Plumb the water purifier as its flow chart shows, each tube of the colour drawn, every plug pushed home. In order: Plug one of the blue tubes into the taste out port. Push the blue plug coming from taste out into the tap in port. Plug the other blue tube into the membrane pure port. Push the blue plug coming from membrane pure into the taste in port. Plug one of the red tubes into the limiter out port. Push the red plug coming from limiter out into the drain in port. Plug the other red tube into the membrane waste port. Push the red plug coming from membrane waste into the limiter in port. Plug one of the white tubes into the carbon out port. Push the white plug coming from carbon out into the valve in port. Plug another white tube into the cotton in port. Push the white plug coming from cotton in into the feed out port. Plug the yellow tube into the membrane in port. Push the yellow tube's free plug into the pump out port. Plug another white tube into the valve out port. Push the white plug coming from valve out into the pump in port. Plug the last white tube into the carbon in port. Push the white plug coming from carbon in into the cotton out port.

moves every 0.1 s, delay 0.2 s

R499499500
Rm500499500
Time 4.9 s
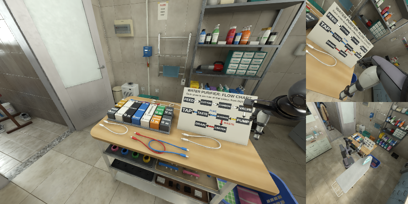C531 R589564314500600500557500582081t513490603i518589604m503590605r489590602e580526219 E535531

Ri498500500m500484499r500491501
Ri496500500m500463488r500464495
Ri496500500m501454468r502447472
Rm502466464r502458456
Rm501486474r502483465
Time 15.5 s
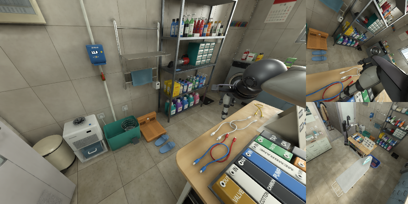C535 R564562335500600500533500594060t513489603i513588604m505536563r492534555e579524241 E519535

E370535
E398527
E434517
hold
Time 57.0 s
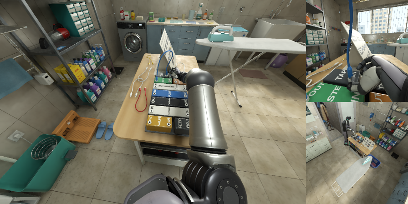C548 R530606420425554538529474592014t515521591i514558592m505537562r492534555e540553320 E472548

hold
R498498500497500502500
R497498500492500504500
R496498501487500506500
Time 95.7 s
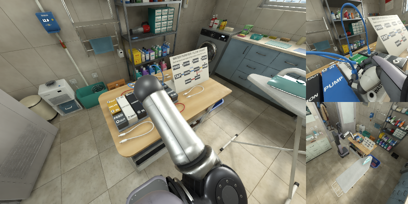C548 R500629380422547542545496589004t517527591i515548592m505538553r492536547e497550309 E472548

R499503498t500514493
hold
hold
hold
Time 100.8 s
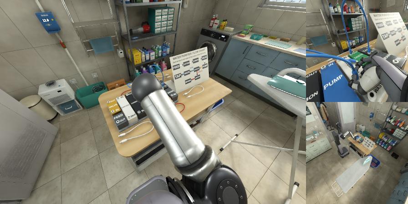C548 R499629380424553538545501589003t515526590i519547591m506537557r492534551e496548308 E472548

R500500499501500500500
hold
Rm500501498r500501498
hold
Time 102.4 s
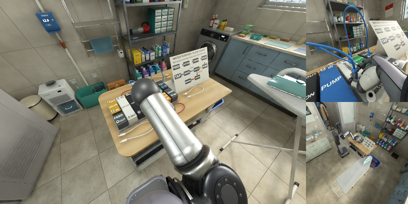C548 R500629381425549545545487588002t519528591i515548592m506538553r492537547e494553309 E472548

R496509498503500498500t498524482
R497510497502500498500
R498511497502500498500
R499511497501500498500
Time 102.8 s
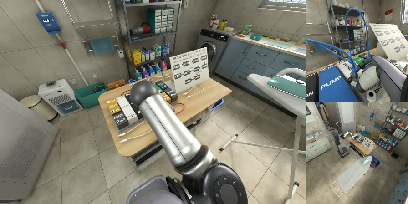C548 R499630381427548548545482587002t521529591i515548592m506538553r492537547e493555309 E472548

hold
R499511498
R499510498500500499500
R498507498501500499500
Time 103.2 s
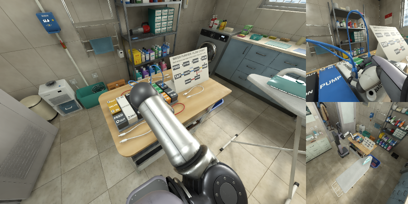C548 R500630381427548549545478587002t521529590i515548592m506538553r492537547e493556309 E472548

R498507497502500498500e501505502
R498507497502500498500e503503503
R499507496502500498500e505502504
R499507496501500498500e504502503
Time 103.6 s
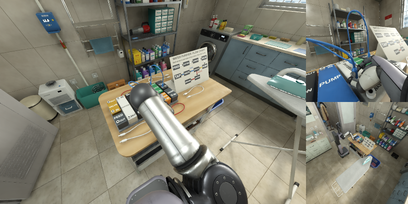C548 R500631381428548550544476586002t521529590i515548592m506538553r492537547e493557309 E472548

hold
hold
hold
R499502498499500500500
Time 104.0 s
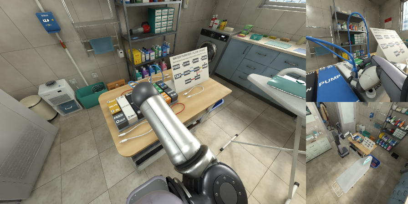C548 R500631380429547552544472585001t521529590i515549592m506538553r492537547e494557310 E472548

R499498499500500500500t499518488i505479486
Rt499507496i502492496
R499498499t500499500i500501500
R499498499t500498500i500502500
Rt500497500i499503500
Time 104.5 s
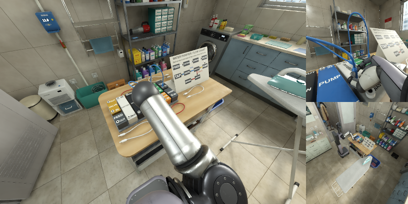C548 R500630380429548552544473585002t521529591i515548592m506538553r492537547e494556309 E472548

Rt500496500i499503500
Rt497494500i499507499m500499504r500499504
Rt495496500i499505499m500500505r500497505
Rt495498500m500500505r500498506
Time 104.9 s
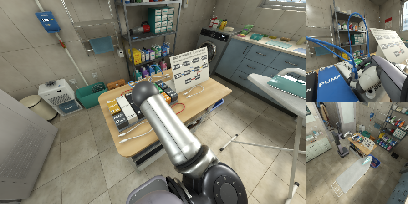C548 R500630380429547552544473585007t521526590i515552593m506538553r492537547e494556309 E472548

Rt496500500m500500505r500499504
R500499499t498499500i500501500r500500503
R504497497m500499503r500500502
R509494494t499499500
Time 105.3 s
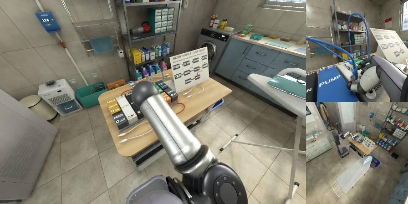C548 R500630380429547552544472585013t516522590i514557592m506537559r492534553e494556309 E472548

R518489489r500500501
R524485486
R523486487
R518488490
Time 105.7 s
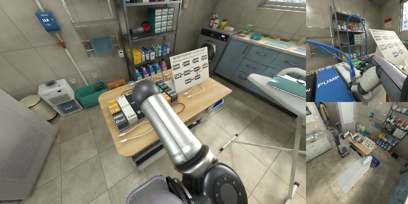C548 R502629379429547552544472585014t514521590i514558592m506536562r492534555e495555309 E472548

R510494493
hold
hold
hold
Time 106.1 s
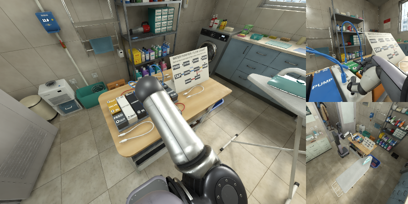C548 R509625375429547552544473585014t514521590i514558592m506536562r492534555e497551310 E472548

R498495503499499498500
R497490506497497496500
R496485511494494492500e495487492
R495484514491491489500e496485491
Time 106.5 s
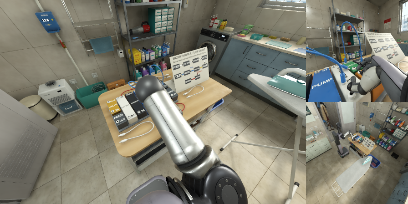C548 R509624375429548551543473586014t514521590i514558592m506536562r492534555e498551310 E472548

R495486517489489485500e497487492
R495491517489488484500e499490494
R495494517489488482500
R494496516490488482500
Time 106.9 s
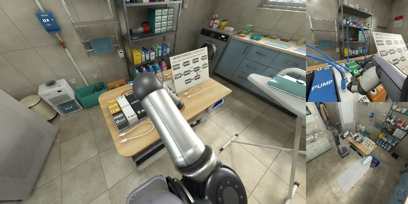C548 R508620380432562538530477592014t514521590i514558592m506536562r492534555e497547307 E472548

R494496516491488481500
R494497516491488481500
R494497516492488481500
R494498516493488480500
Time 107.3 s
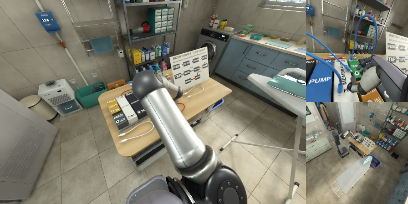C548 R506619385442579520512484598014t514521590i514558592m506536562r492534555e497545306 E472548

R493498516495488480500
R492499516496489480500
R491503519497490482500
R491508522497491484500
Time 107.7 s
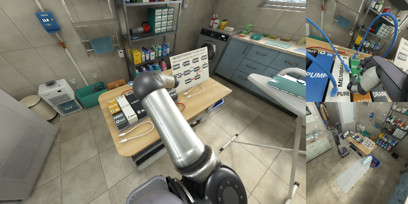C548 R505620391461592506495491600014t514521590i514558592m506536562r492534555e497546307 E472548

R492512522498493488500
R494512519499495492500
R496508511
hold
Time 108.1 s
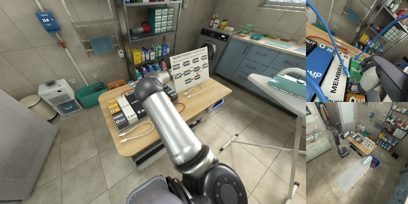C548 R503623398477597499484497599014t514521590i514558592m506536562r492534555e497552310 E472548

hold
hold
hold
hold
hold
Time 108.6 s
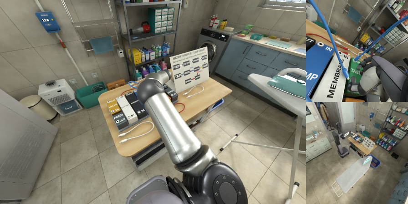C548 R502624400479598499482497598014t514521590i514558592m506536562r492534555e498556312 E472548

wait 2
R496504498
R492509497
R488515497500499501500
R487515497
R489513498
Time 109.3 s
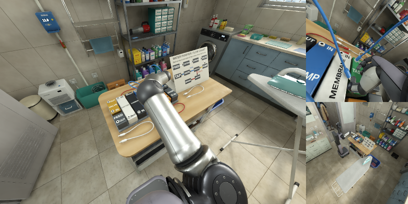C548 R501626400479598499482497598014t514521590i514558592m506536562r492534555e498556312 E472548

R491509498
hold
hold
hold
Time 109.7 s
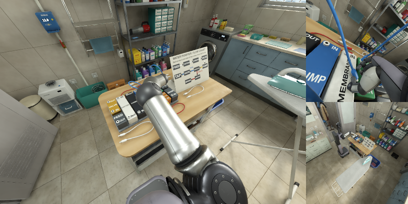C548 R497631400478598499481497598014t514521590i514558592m506536562r492534555e497559312 E472548

Rt500504500i500496500
Rt500505500i500495500
Ri501495500
Ri501495500
Ri500495500
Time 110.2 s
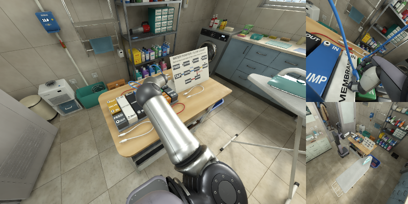C548 R497631399478598499481497598009t514524591i514555592m506536562r492534555e497559312 E472548

Rt500502500i500495500
Rt500498500i500499500
Rt501501499i501498498r500500499
Rt501504498i501496497m500500498r500500497
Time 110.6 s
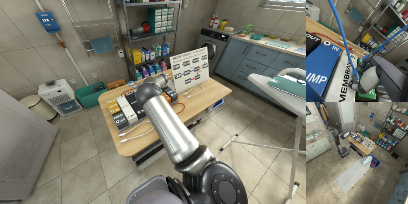C548 R497631399478598499481497598005t514526591i515550592m506536562r492534555e497559312 E472548

Rt501506497i501495497m500500497
Rr500500498
Rt501506498i501494498m500500497r500500498
Rt500506498r500500498
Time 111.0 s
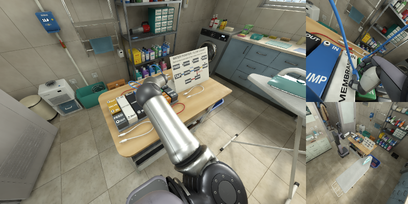C548 R497631399478598499482497598004t515526590i516549591m506536560r492534553e497559312 E472548

Rm500500497r500500498
Ri501493497r500500498
hold
Rt501509496i501492495m500500498r500501498
